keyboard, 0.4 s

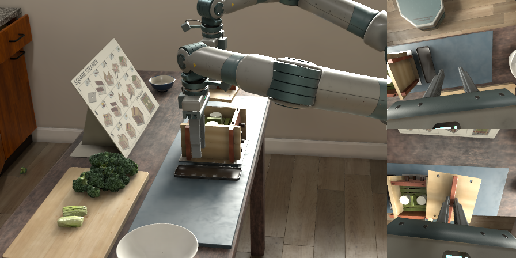R 27 800 1979, 0 100 1, 31 -1 95, 12. L -27 810 1544, 0 100 0, -20 0 -98, 46. Base. Camera 976, -2 44 90, 100 5 0

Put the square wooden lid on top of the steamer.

R> a4 r14 s91 q4 x12
